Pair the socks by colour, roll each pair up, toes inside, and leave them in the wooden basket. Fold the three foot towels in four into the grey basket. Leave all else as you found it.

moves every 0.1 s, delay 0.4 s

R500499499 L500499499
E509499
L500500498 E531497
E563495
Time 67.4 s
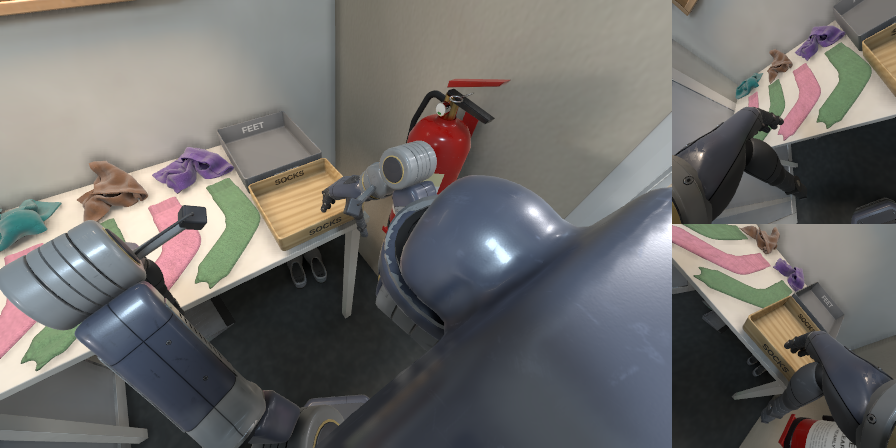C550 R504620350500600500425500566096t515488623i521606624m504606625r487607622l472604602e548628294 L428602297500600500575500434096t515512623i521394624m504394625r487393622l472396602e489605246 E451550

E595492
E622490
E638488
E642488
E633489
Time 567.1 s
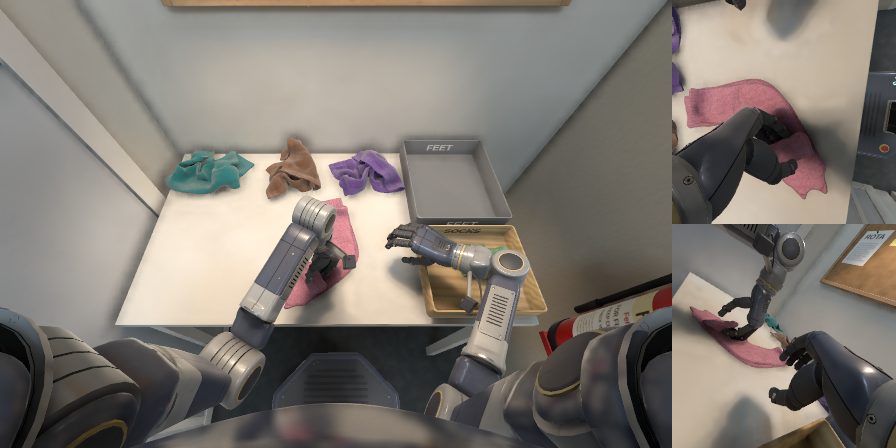C558 R539656324450582529429442541045t515516624i521577625m504577625r488577621l472579609e547631237 L486668312458582462439443445037t515477624i521429625m505421624r487428621l473427610e454630256 E500558

L495493496508499491500m500504500
L494495495507500492500
L492497492506500493500m500501500
L489498489506500493500
L486498487507500493500
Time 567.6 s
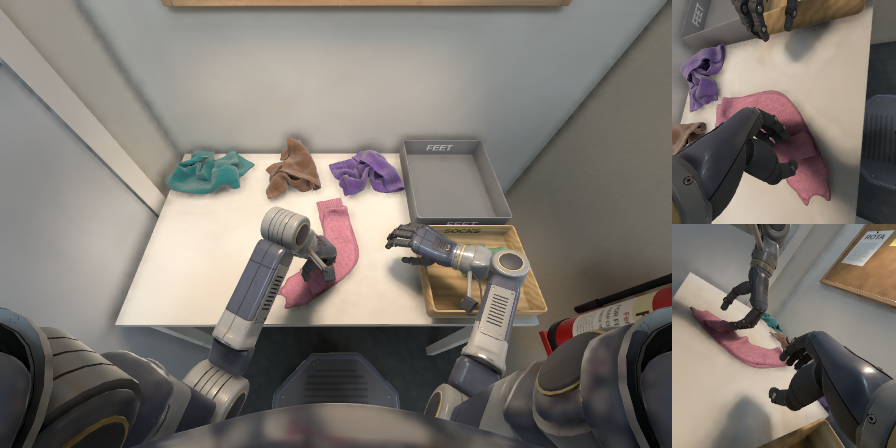C558 R539656324450582529429442541045t515516624i521577625m504577625r488577621l472579609e547631237 L485662312475594478430467437035t515478624i521428625m504427625r487428621l472427610e449632246 E500558

L483498484507500493500
L480499482506500493500
L479499481506500492500e486487461
L479499480506500493500
L479499481505500494500
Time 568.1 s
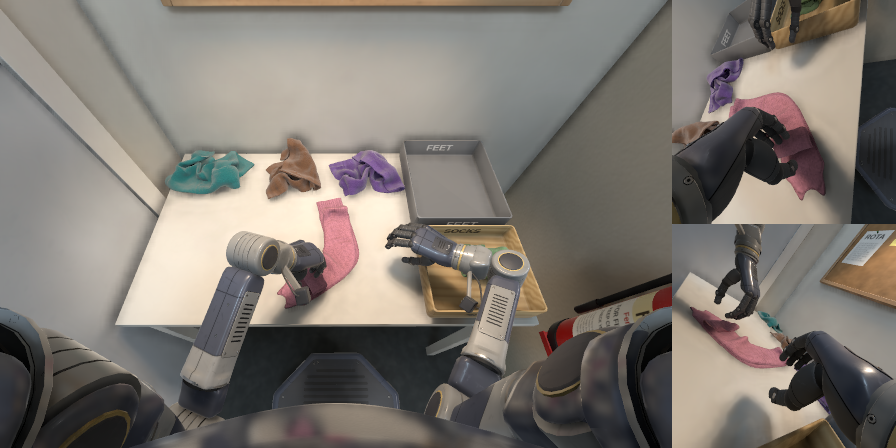C558 R539656324450582529429442541045t515516624i521577625m504577625r488577621l472579609e547631237 L481660308488599489427483434034t515478624i521428625m504429625r487428621l472427610e442631231 E500558

L483499484504500495500
L487500488503500497500
L493500494502500499500
L498500498
hold
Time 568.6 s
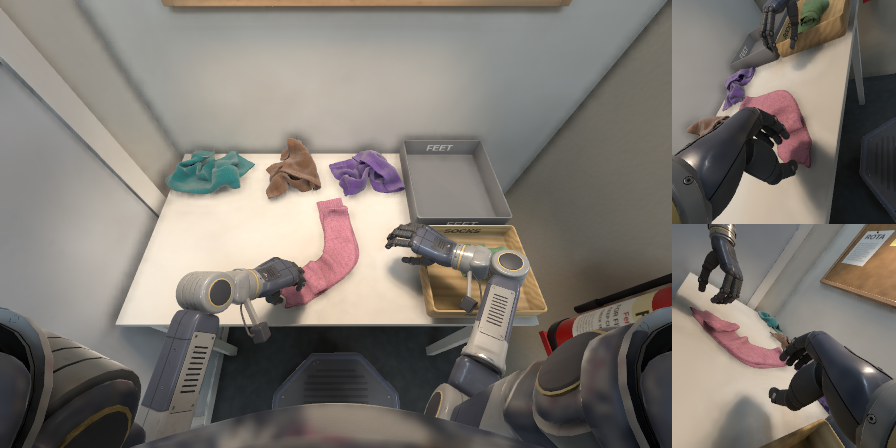C558 R539656325450582529429443541045t515516624i521577625m504577625r488577621l472579609e547631237 L471660299501600500426501433034t515478624i521428625m504429625r487428621l472427610e436623210 E500558

hold
hold
L501503502500501500500
L501506506500503500500
L502509509500505500500
L502512510499507500500
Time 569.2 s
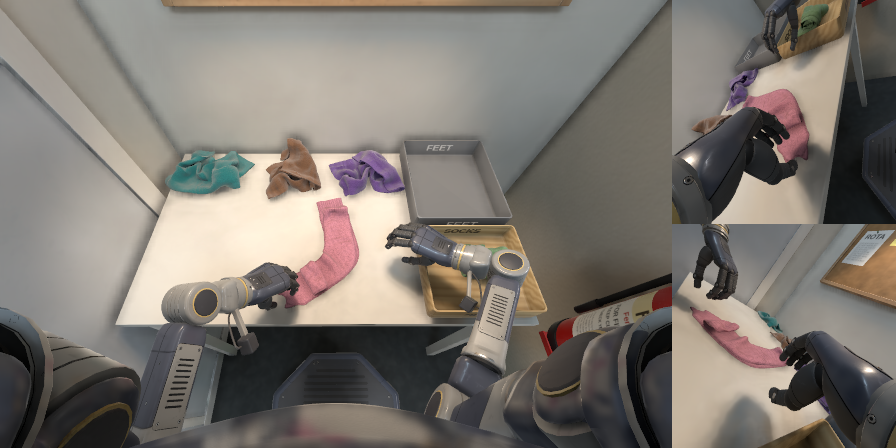C558 R539656325450582529429443541045t515516624i521577625m504577625r488577621l472579609e547631237 L467660296504600503426505433034t515478624i521428625m504429625r487428621l472427610e436620204 E500558

L502514508499508501500
L502515506500507501500
L502516502
L501516500
L501513499
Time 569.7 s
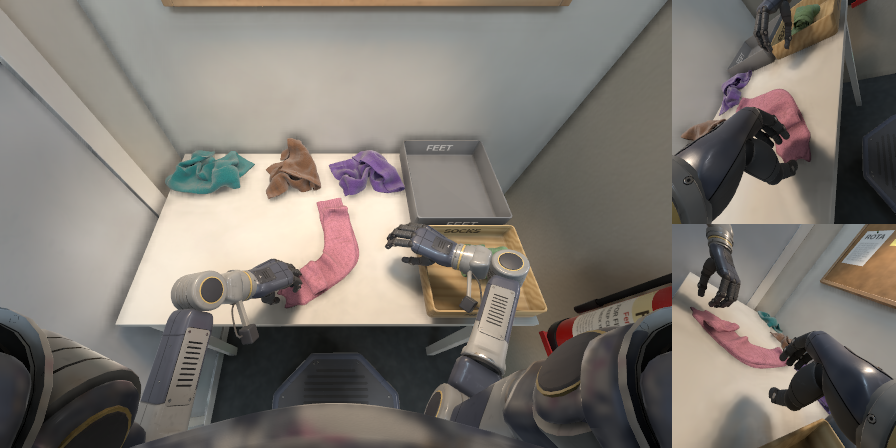C558 R539656325450582529429443541045t515516624i521577625m504577625r488577621l472579609e547631237 L468665301504600502420504440034t515478624i521428625m504429625r487428621l472427610e437624210 E500558

L501509499
L500505499
hold
hold
hold
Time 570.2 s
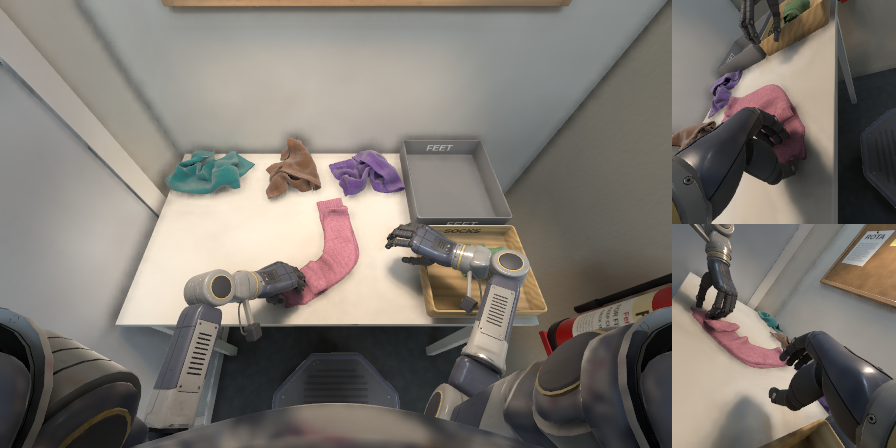C558 R539656325450582529429443541045t515516624i521577625m504577625r488577621l472579609e547631237 L469673302503600502417504444034t515478624i521428625m504429625r487428621l472427610e437625213 E500558

hold
hold
Lt500499501
hold
Li499501501
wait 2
Lt499500500i500500499
Lt500494500i501507499m500504500r500504500l500504500
Lm500505500
Lt500493499i500505500m500505500r500505500l500504500
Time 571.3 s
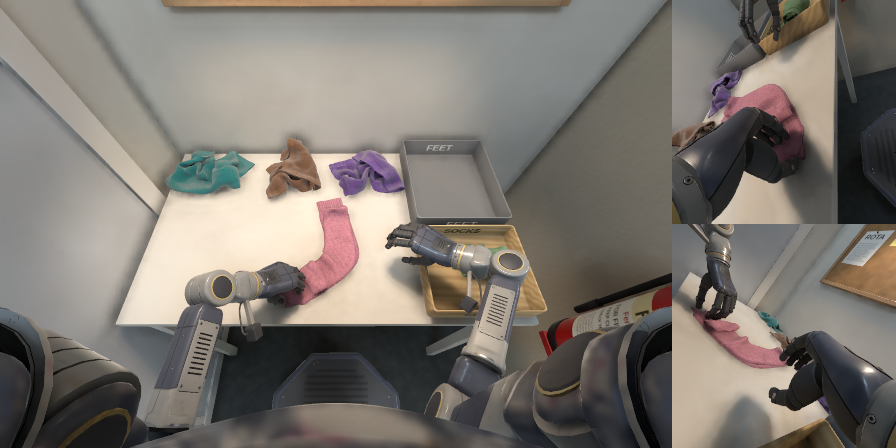C558 R539656325450582529429443541045t515516624i521577625m504577625r488577621l472579609e547631237 L469673302503600502417503444033t515478625i520429626m504429625r487428621l472427610e437625213 E500558

Lt500492499i500504500m500505500r500505500l500505500
Li500504500m500505500r500505500l500505500
Li500505500m500505500r500505500l500506500
Lt500494500i500505500m500505500r500505500l500506500
Lt500494500i500505500m500505500r500505500l500506500
Lt500494500i500505500m500505500r500505500l501507500
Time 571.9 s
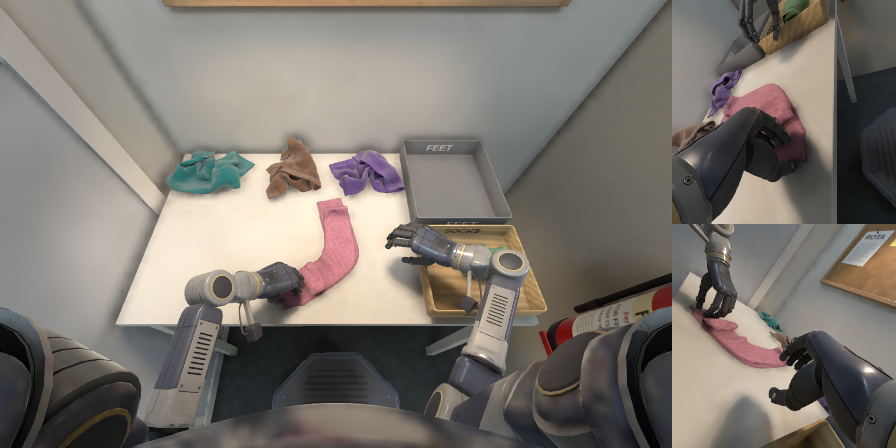C558 R539656325450582529429443541045t515516624i521577625m504577625r488577621l472579609e547631237 L469673302503600502417503444024t515475625i521436625m504435625r487434621l472432610e437625213 E500558

Lt500493499i500505500m500505500r500505500l501507499
Lt500492499i500505500m500505500r500505500l500507499
Lt500492499i500506500m500505500r500505500l500506500
Lt500494500i500506499m500505500r500505500l500505500
Lt500495500i500506499m500505500r500505500
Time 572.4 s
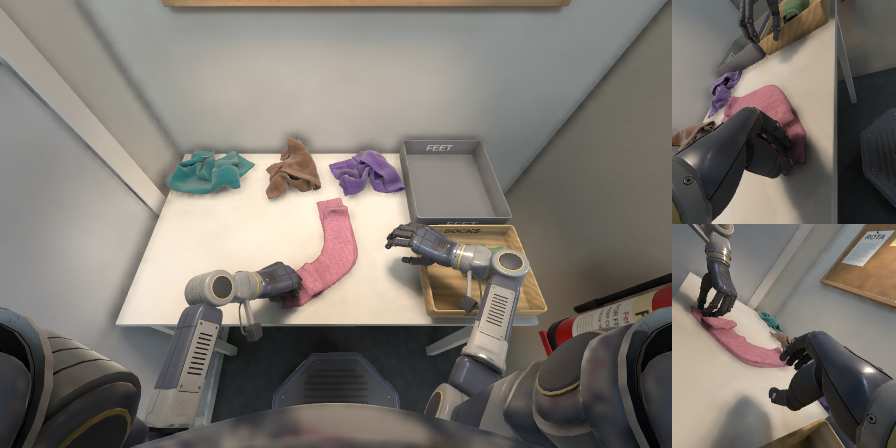C558 R539656325450582529429443541045t515516624i521577625m504577625r488577621l472579609e547631237 L469673302503600502417504444011t515469625i521443626m504442625r487442621l472442610e437625213 E500558

Lt500493500m500505500r500505500
Lt500494498m500501499
Lt501489496i499507497m500503498
Lt501484495i498509497m501504498
Lt502483495i498509497
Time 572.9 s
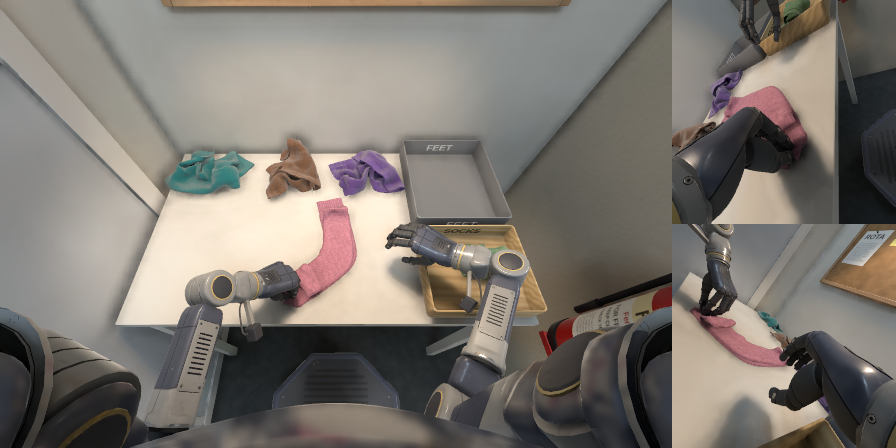C558 R539656325450582529429442541045t515516624i521577625m504577625r488577621l472579609e547631237 L469673302504600502417504444000t515462625i522449626m504450626r487450622l472451609e437625213 E500558

hold
L497503498i499510496m500505498
hold
L497503497
L496503497
hold
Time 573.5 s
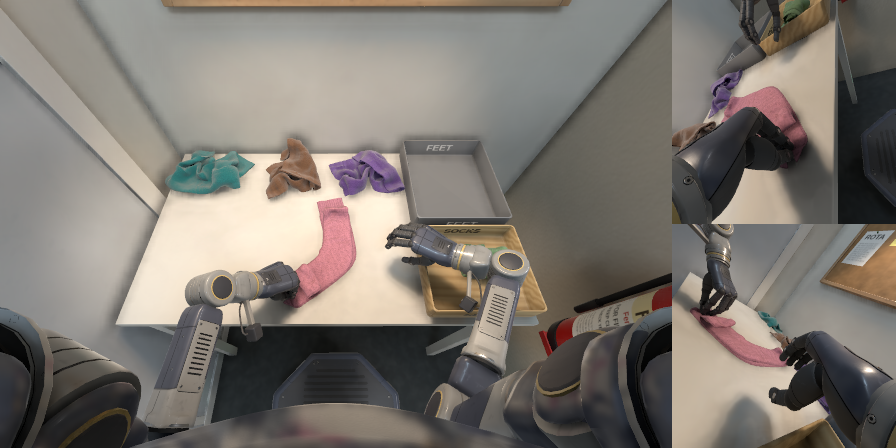C558 R539656325450582529429442541045t515516624i521577625m504577625r488577621l472579609e547631237 L469673302503600502417504444000t514461626i521450626m504450626r487453622l472451609e437625213 E500558

L497503497
L497503497
L497503497
L497503497
L497503497
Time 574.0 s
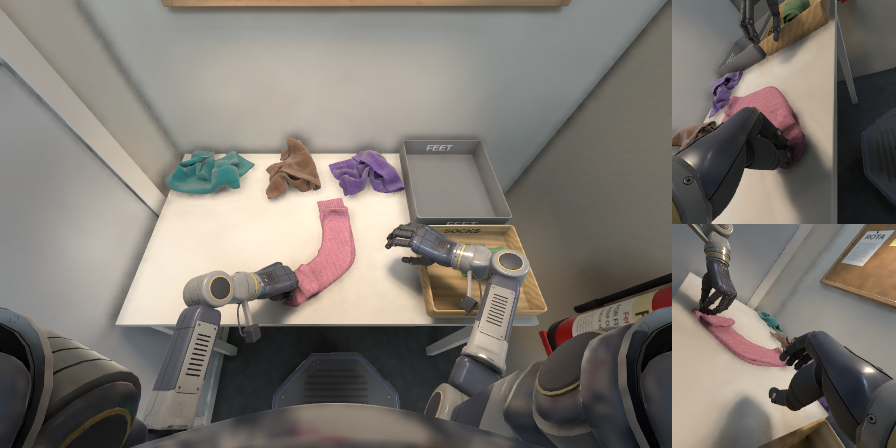C558 R539656325450582529429442541045t515516624i521577625m504577625r488577621l472579609e547631237 L468673302504600502417504444000t514461625i521454624m504450626r487453622l472451609e437625212 E500558

L497503497
hold
hold
L499500498498500502500
L499497499497500503500
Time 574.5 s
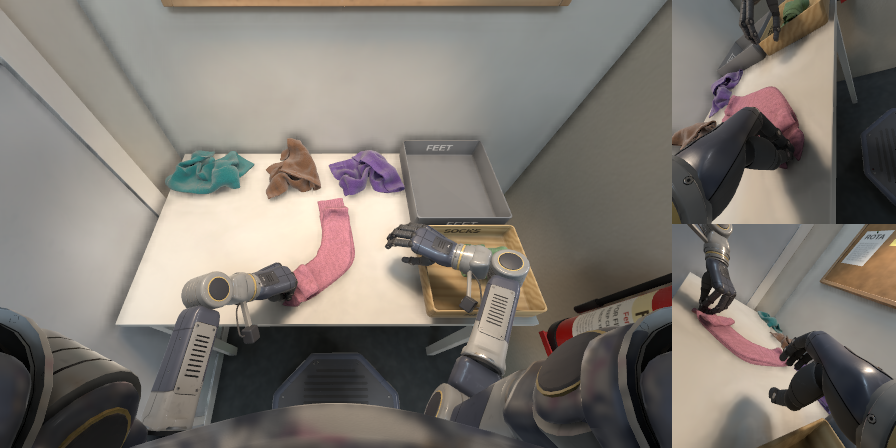C558 R539656325450582529429442541045t515516624i521577625m504577625r488577621l472579609e547631237 L468673301504600503417504444000t514460625i521454624m504450626r487453622l472451609e437625212 E500558

L502494501497500504500
L504490502496500506500
L505489502495500508500
L506489503495500508500
L507490504494500510500
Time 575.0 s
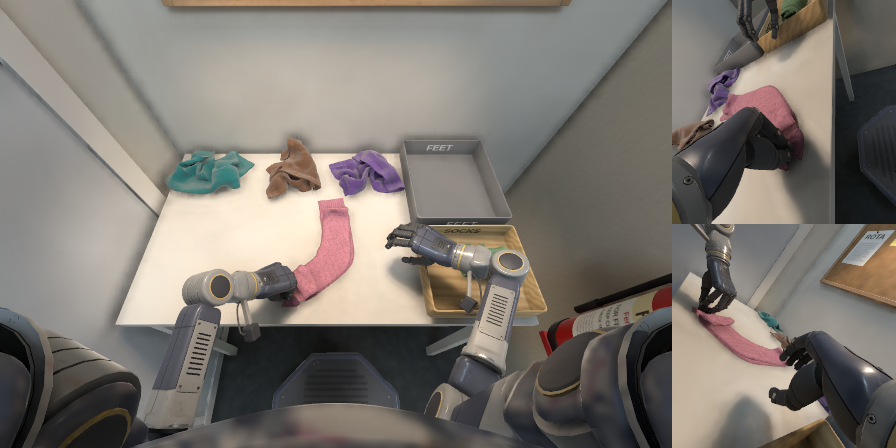C558 R539656325450582529429443541045t515516624i521577625m504577625r488577621l472579609e547631237 L467672301500600500417500444000t514461625i521454624m504451626r487453622l472451609e437625213 E500558

L508491505492500511500
L509492505492500511500
L509493505493500510500
L508495504495500508500
L506497503496500506500
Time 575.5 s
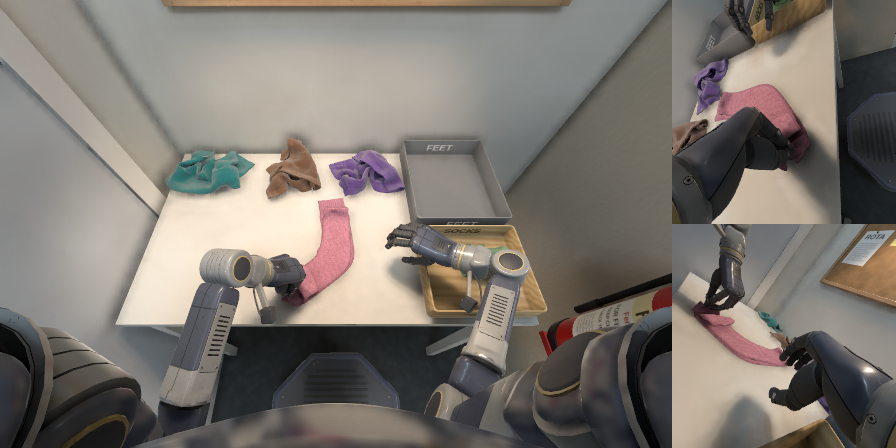C558 R539656325450582529429443541045t515516624i521577625m504577625r488577621l472579609e547631237 L470667303487599491418484445000t514461625i521455624m504451626r487453622l472451609e439629222 E500558

L503498501
L501499500500501501500
hold
L500500499500500500500
hold
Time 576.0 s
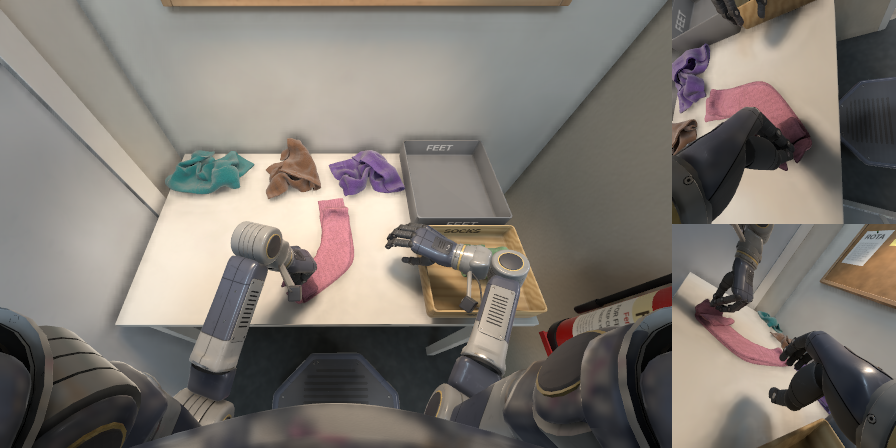C558 R539656324450582529429443541045t515516624i521577625m504577625r488577621l472579609e547631237 L473664305470593479423463448000t514461625i521454624m504451626r487453622l472451609e444631236 E500558

hold
L501499500499500502500
L503499502498499504500
L506499504496499505500
L507500504495499507500
L508500505495498508500
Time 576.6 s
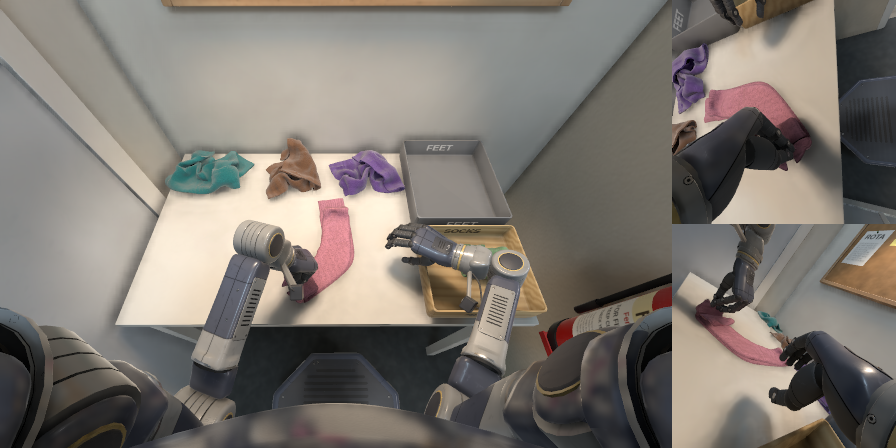C558 R539656324450582529429443541045t515516624i521577625m504577625r488577621l472579609e547631237 L474664305469593478423462448000t514461625i521454624m504451626r487453622l472451609e445631237 E500558

L509500505494498509500
L509500505495499508500
L509501506496500506500
L508502506497500504500
L508502505497500504500
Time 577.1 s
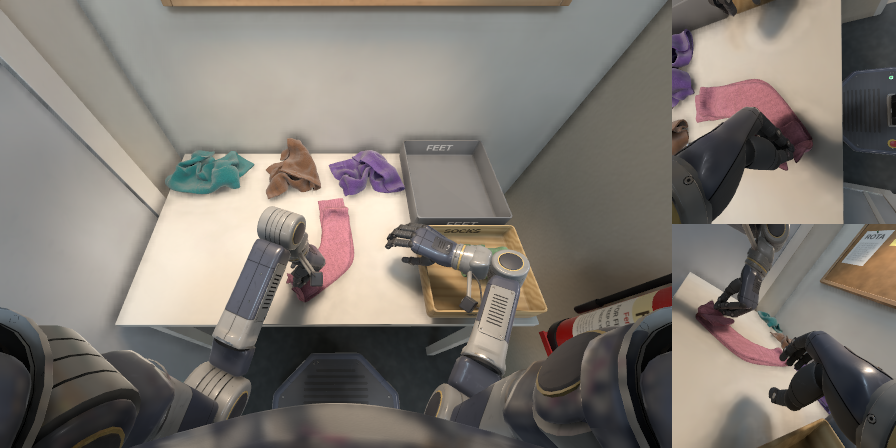C558 R539656324450582529429443541045t515516624i521577625m504577625r488577621l472579609e547631237 L476664307460587471429450450000t514461625i521454624m504450626r487453622l472451609e450632245 E500558

L508502505497500504500
L508503505497500504500
L508503505498500503500
L507503504
L507503504500500501500
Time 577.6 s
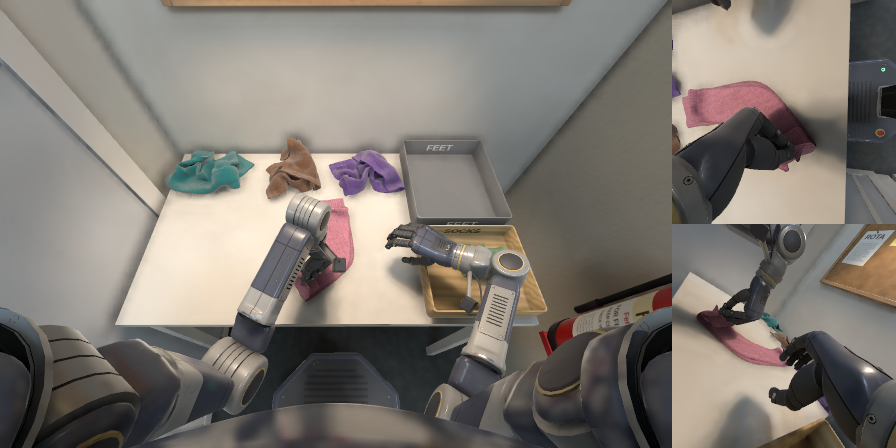C558 R539656324450582529429443541045t515516624i521577625m504577625r488577621l472579609e547631237 L481664310450578463437437455000t514461625i521454624m504450626r487453622l472451609e456630254 E500558

L507504504
L506504504
L506504504
L506505504
L505505503501500499500
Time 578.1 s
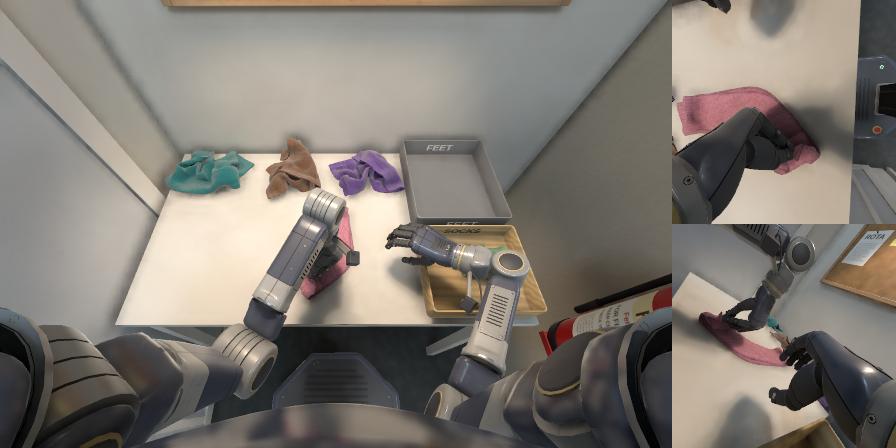C558 R539656324450582529429443541045t515516624i521577625m504577625r488577621l472579609e547631237 L486666313446574461439433457000t514460625i521454624m504450626r487453622l472451609e459629260 E500558

L503504502
L502503501
hold
hold
hold
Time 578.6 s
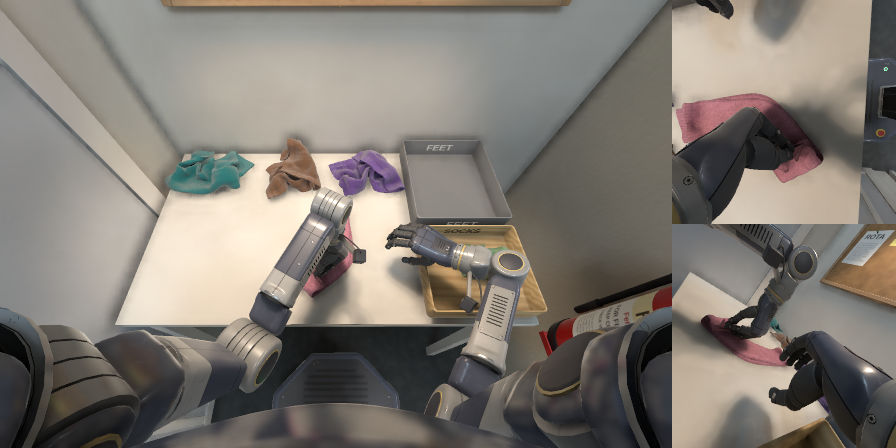C558 R539656324450582529429442541045t515516624i521577625m504577625r488577621l472579609e547631236 L489669316446575461439434456000t514460625i521454624m504450626r487453622l472451609e461628262 E500558

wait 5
L500499499501500498500t502485495i499504498l500499500
L500498500502500497500t502492497i500497501m501500499r500495500l499495501
L500498500502500497500t501501498i500491501m500493499r500492500l500493500
L500499499502500497500t501506499i500486501m500489500r500489500l501491500
L500499499503500496500t501507500m500491500r501492500l500491500
L500498500503500497500r500494500l500493500
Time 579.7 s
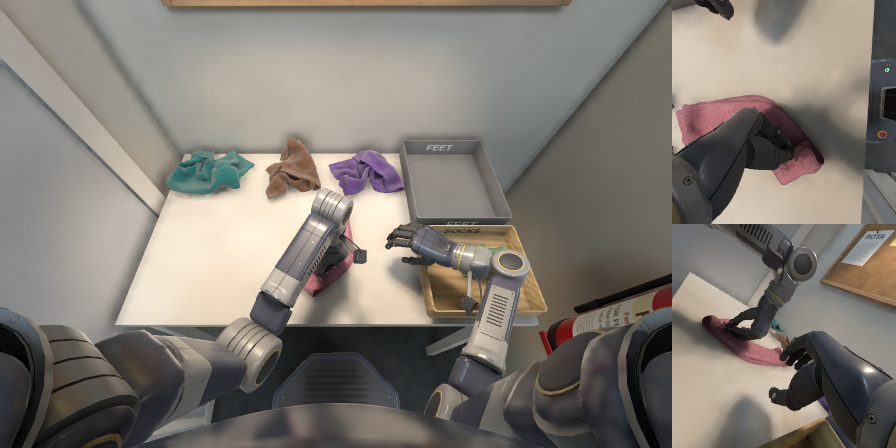C558 R539656324450582529429442541045t515516624i521577625m504577625r488577621l472579609e547631236 L489670316447576462438435456000t514460625i521454624m504450626r487453622l472451609e461628262 E500558

hold
L500500499500500499500r500498500
Lm500501500
hold
L499499499
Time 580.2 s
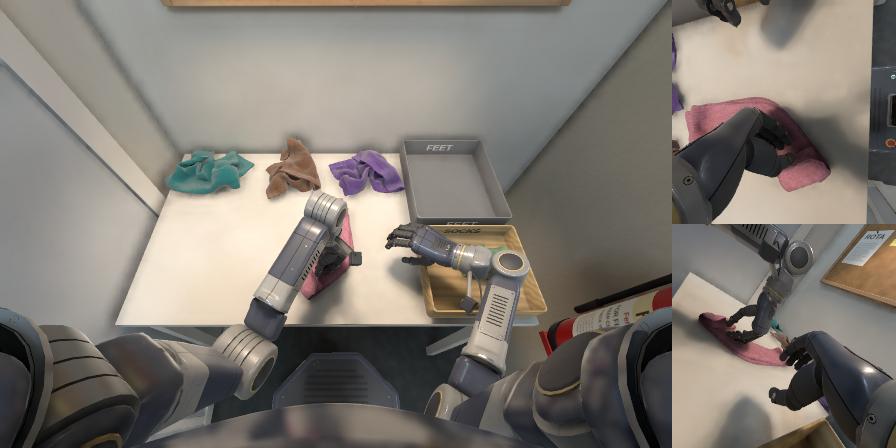C558 R539656324450582529429442541045t515516624i521577625m504577625r488577621l472579609e547631237 L490669317452581465435441453011t515466624i521440625m504439626r488441621l472439609e459629259 E500558

Lm500499500l500499500
L500499500501500499500t500502500i500498500m500498500r500498500l500498500
L501499500503500496500
L502499500505500493500
L502499501507500491500
L503500502508500489500
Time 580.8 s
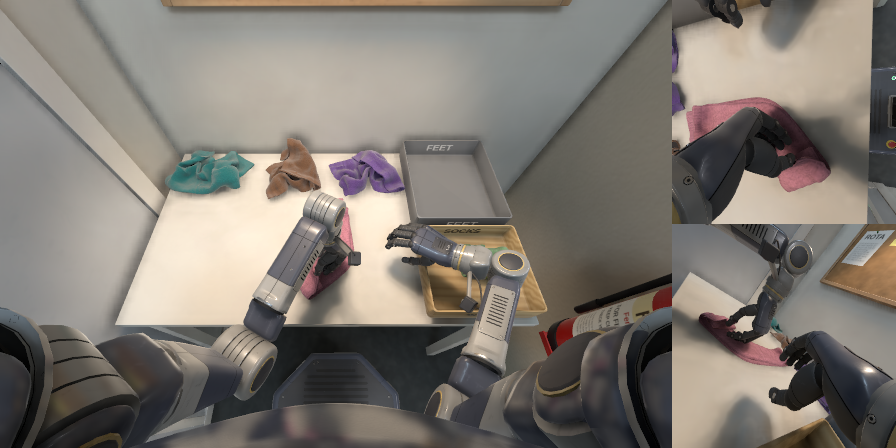C558 R539656324450582529429442541045t515516624i521577625m504577625r488577621l472579609e547631237 L490669317453581465434442453012t515467625i521439625m504439626r488439621l472437609e459629259 E500558

L504500503508499488500
L506499504509499488500
L507499505509500488500
L507499504508500488500
L506498504508500489500
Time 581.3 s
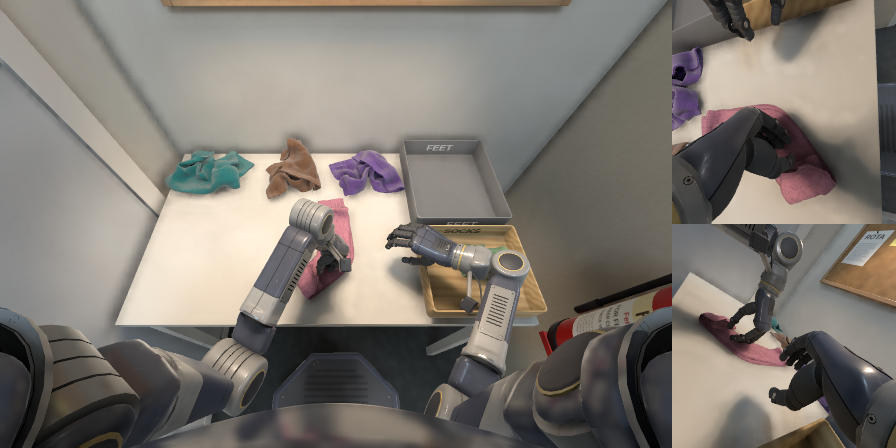C558 R539656324450582529429442541045t515516624i521577625m504577625r488577621l472579609e547631237 L492669318464590474427456448016t515469625i521438625m504438626r488437621l472436609e456630254 E500558

L505495503507500492500
L504490503505500493500
L503487501504500494500
L501486500504500495500
L498487498503500496500
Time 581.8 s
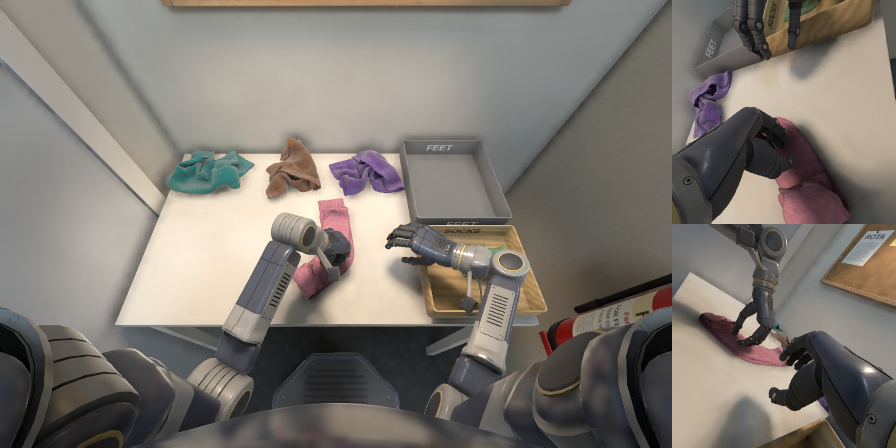C558 R539656324450582529429442541045t515516624i521577625m504577625r488577621l472579609e547631237 L497669322487599490420484442016t515469625i521438625m504438626r488437621l472435609e450632246 E500558

L495488496502500496500
L492488494503500496500
L491488493503500496500
L490491492502500496500
L490493492502500496500
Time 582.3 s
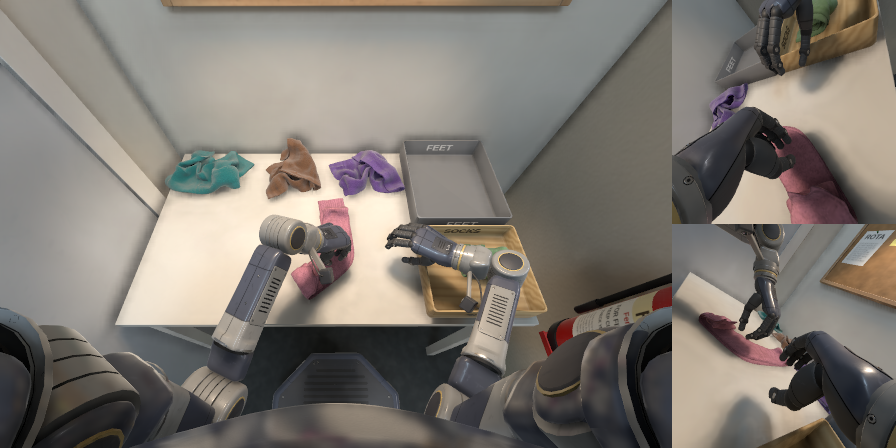C558 R539656324450582529429442541045t515516624i521577625m504577625r488577621l472579609e547631237 L498663323496600497419495441016t515469625i521438625m504438626r488437621l472435609e448632243 E500558

L490495493503500497500
L491498493502500498500
L490499492501500498500
L490499492501500498500
L489499492502500498500
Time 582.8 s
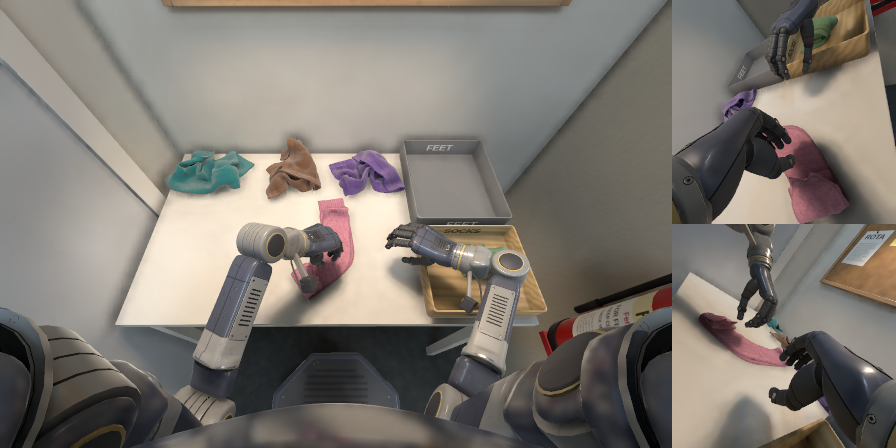C558 R539656324450582529429442541045t515516624i521577625m504577625r488577621l472579609e547631237 L493657319505600503419505441016t515469625i521438625m504438626r488437621l472435609e445631237 E500558

L489499491502500498500
L489499491501500498500
L489500492501500498500
L490500493501500498500
L493500494501500499500
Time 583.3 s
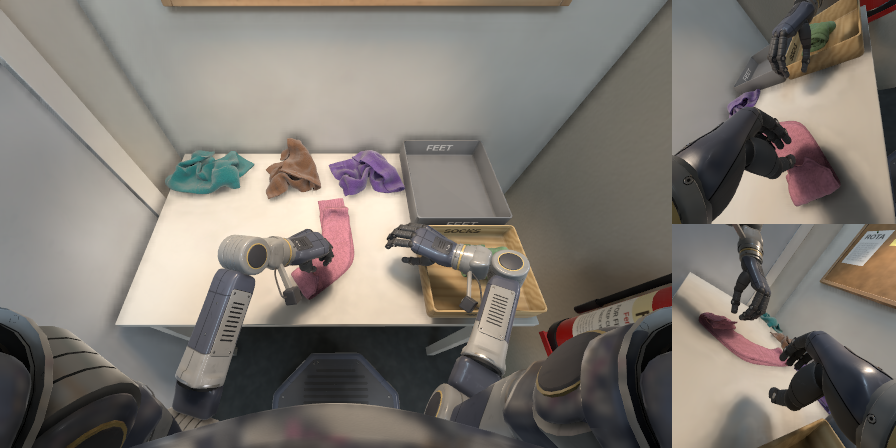C558 R539656324450582529429443541045t515516624i521577625m504577625r488577621l472579609e547631237 L488657316508600505420510441016t515469625i521438625m504438626r488437621l472435609e441630230 E500558

L496500496
hold
hold
L499500498l500499500
L497501497t500508500i500491500m500491500r500491500l500491500
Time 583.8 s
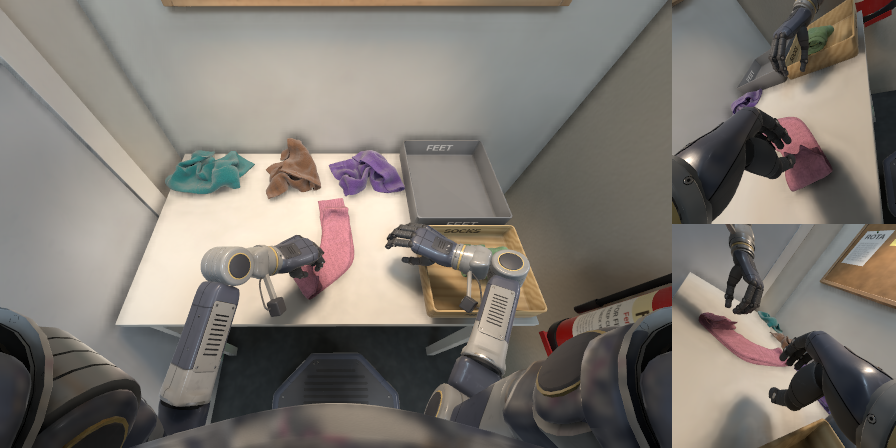C558 R539656325450582529429443541045t515516624i521577625m504577625r488577621l472579609e547631237 L483656312511599508420514442016t515469625i521438625m504438626r488437621l472435609e439629223 E500558

L494503495t500510500i500490500m500490500r500490500l500490500
L492505494501499499500
L490507493
L490509492
L492510493500499499500
L496511496
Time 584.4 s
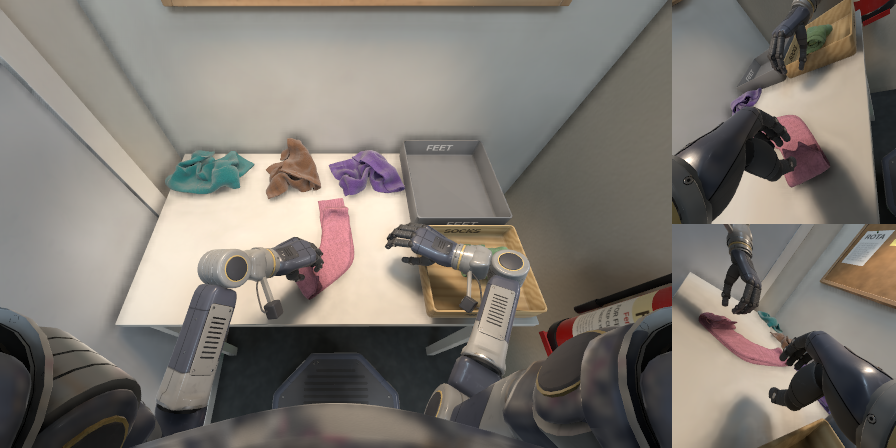C558 R539656324450582529429443541045t515516624i521577625m504577625r488577621l472579609e547631237 L481657311511599508420513442029t515475625i521431625m504431626r487430622l472428609e438628221 E500558

L498513498e495498497
L500513499
L500514499500500501500
L501514499
L501513499
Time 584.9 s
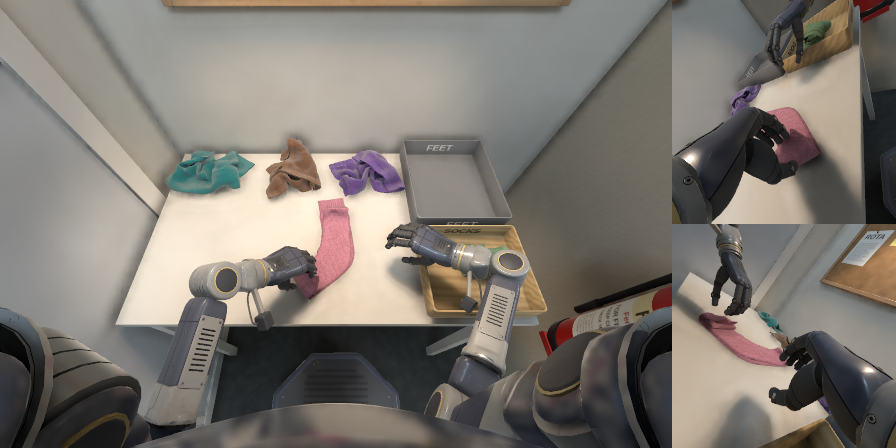C558 R539656325450582529429443541045t515516624i521577625m504577625r488577621l472579609e547631237 L477662308513599509421515440035t515479624i521428625m504428626r487427621l472425609e437626216 E500558

L501511500
L501508500
L500504499
L500502499m500499500
L500501499499500501500
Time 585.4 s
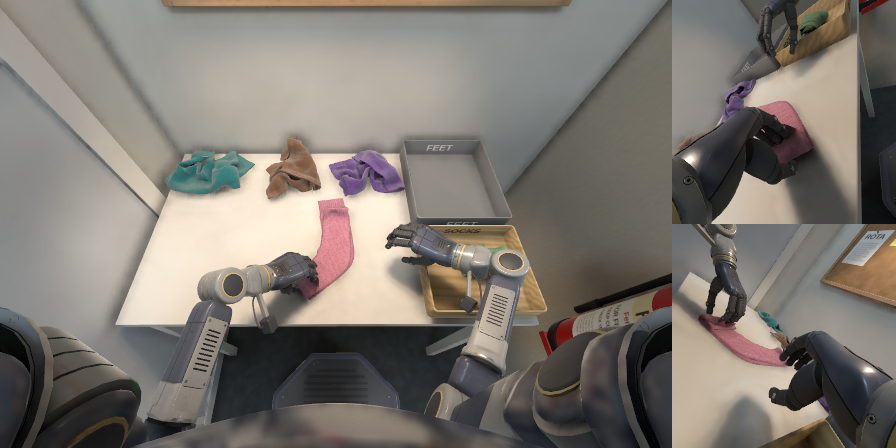C558 R539656325450582529429443541045t515516624i521577625m504577625r488577621l472579609e547631237 L477670308512599508421515440036t515479624i521428625m504428626r487427621l472425609e435626215 E500558

L500501499
Lm500498500
Lt500495500i500503500m500503500r500504500l500504500
Lt500494500i500504500m500504500r500505500l500505500
Li500504500r500505500l500505500
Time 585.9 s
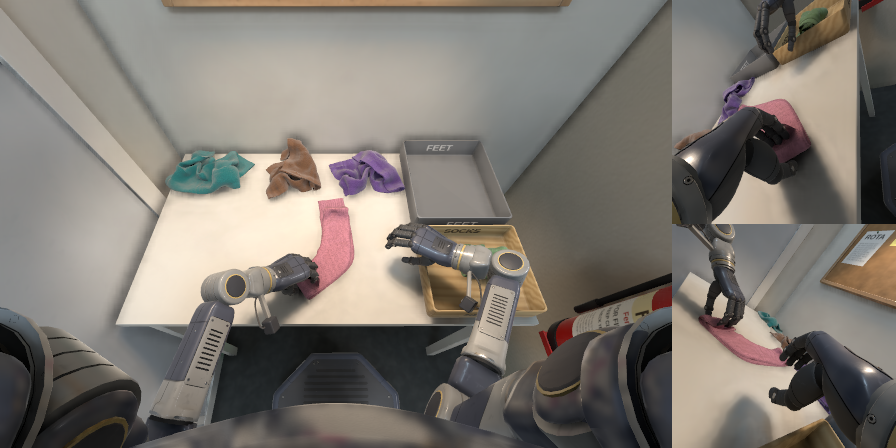C558 R539656325450582529429443541045t515516624i521577625m504577625r488577621l472579609e547631237 L478672308512599509421515440035t515479624i521428625m504429625r488427621l472425609e435626216 E500558

Lt500495500i500505500m500504500r500505500l500505500
Lt500495500i500505500m500504500r500505500l500505500
Lt500495500i500505500m500504501r500505500l501505500
Lt500496500i500506500m500504501r500505500l501505500
Lt500495500i500506500m500505500r500505500l500505500
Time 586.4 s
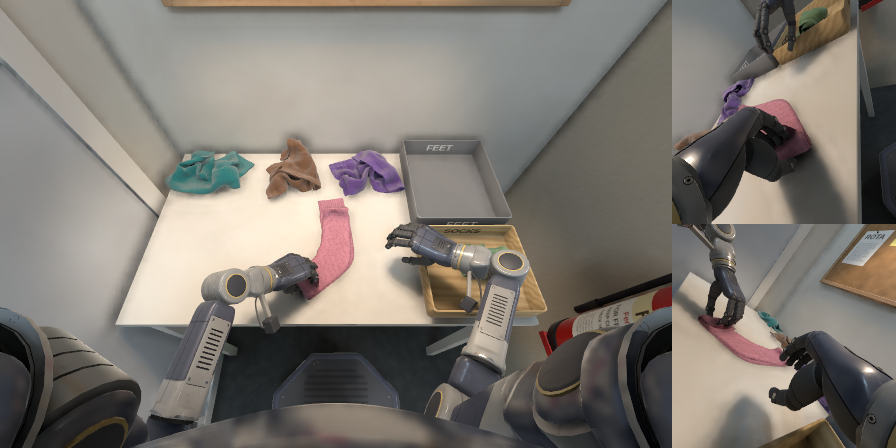C558 R539656325450582529429443541045t515516624i521577625m504577625r488577621l472579609e547631237 L478672308512599508421514440027t515473624i521431625m504431625r488432621l472431609e435626216 E500558

Lt500495500i500507500m500506500r500505500l500505500
Lt500495500i500508500m500506500r500505500l500505500
Lt500494500i500508499m500506500r500505500l500505500
Lt500494500i500510499m500506500r500505500l500505500
Lt500493499i499509499m500507499r500506500l500505500
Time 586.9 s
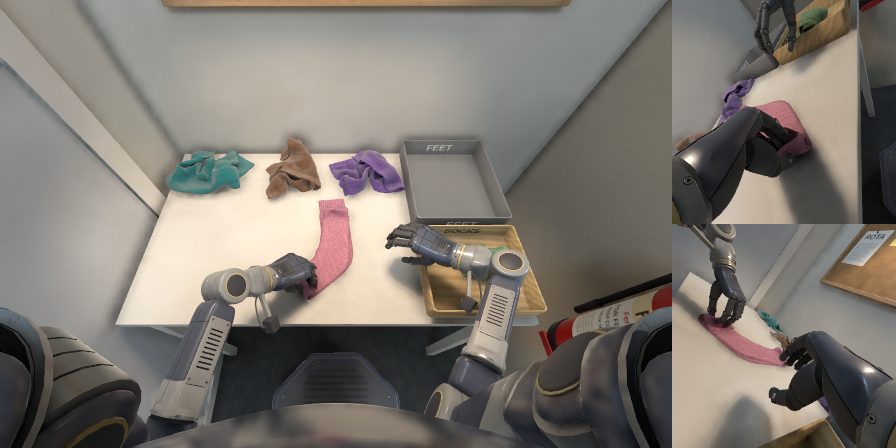C558 R539656325450582529429442541045t515516624i521577625m504577625r488577621l472579609e547631237 L478672309512599509421515440015t515467625i521437626m504437626r487440622l472439609e435626216 E500558

Lt500490499i499503499m500507499r500506500l500505500
Lt500492498i499507498m500503499r500506499l500504500
Lt501486496i500510497m501504498l500503500
Lt501481493i499514496m501506497
Lt502480492i499514495
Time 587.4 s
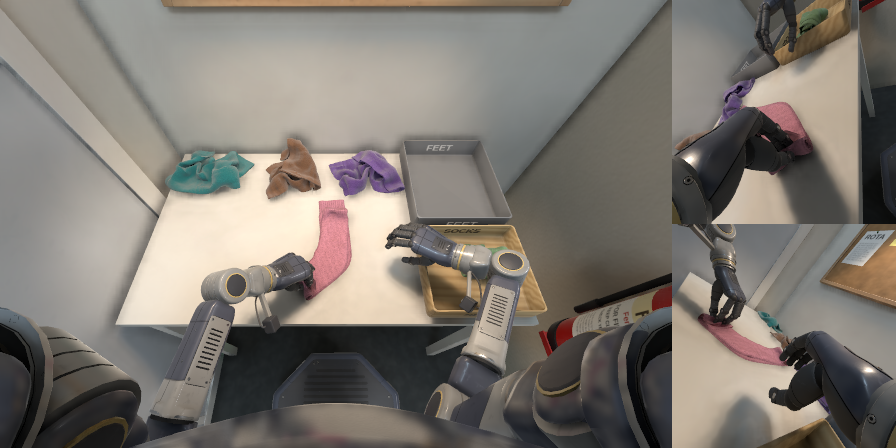C558 R539656325450582529429442541045t515516624i521577625m504577625r488577621l472579609e547631237 L478671309512599509421515440005t515463626i521444627m504443626r487448622l472447609e435626216 E500558

hold
hold
hold
L499504498
Lt501480493
